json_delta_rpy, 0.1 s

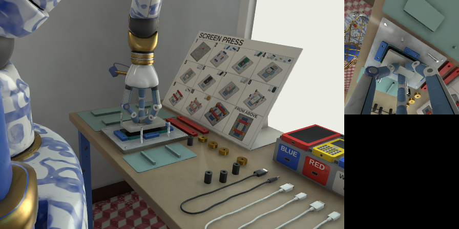R 315 -317 56, 0 -1 -100, 26 -97 1, 18, tips 0 -16 146, 16 9 146, -16 9 146. Base. Camera -441 -117 359, 88 -33 -35, -33 -94 6

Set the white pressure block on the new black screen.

{"arm": {"position": {"x": -0.6, "y": 0.5, "z": -1.5}, "rotation": {"roll": -0.3, "pitch": -0.4, "yaw": 0.0}, "grip": 0.03}}
